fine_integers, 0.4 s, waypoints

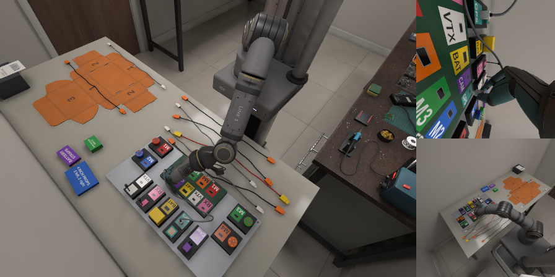R 581 73 52, 9 -72 -69, 100 5 8, 0, tips 13 32 104, 14 48 105, 5 37 53. Base. Camera 747 357 696, -45 -36 -82, -67 74 5
58067,7318,5169,17022,17331,-6458,0,1256,3199,10402,1363,4786,10499,533,3707,5321,0,0,0

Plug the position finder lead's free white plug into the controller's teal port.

57905,7198,4420,17227,17347,-6041,0,1539,4925,9722,1643,3148,9807,528,3706,5308,3,1,0
